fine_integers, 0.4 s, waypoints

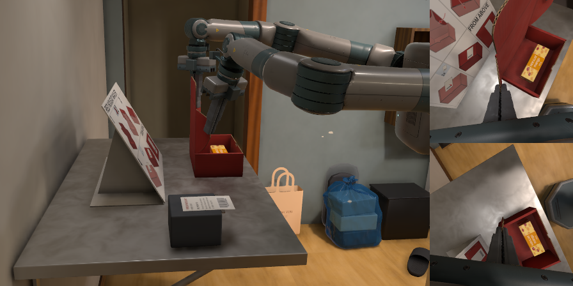R 783 -208 185, 0 0 -100, -91 43 0, 2. L 710 70 167, 30 -25 -92, -65 -76 0, 2. Base. Camera 610 1288 468, 7 -96 -27, -100 -7 2
78260,-20794,18483,-16834,26510,-35,216,70967,6958,16658,27642,-10311,5667,219,0,0,0

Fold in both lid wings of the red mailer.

76806,-20041,18417,-11147,29094,-36,390,69502,4761,16482,29838,-4852,6460,388,15,3,-1
